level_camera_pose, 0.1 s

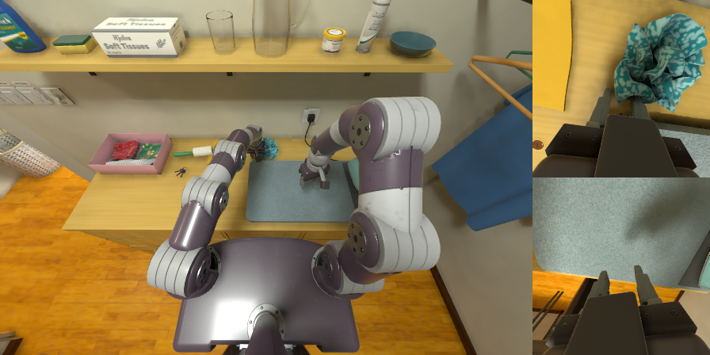R 172 620 371, 0 100 0, 94 0 34, 46. L -54 774 637, 0 98 21, 100 0 0, 36. Base. Head 0 57. Camera 1678, 0 84 54, 100 0 0
R543655343500600500594500534046 L487694409500598521600500500036 B500500500 E500500

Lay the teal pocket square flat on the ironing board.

L486694410501598521600500500036
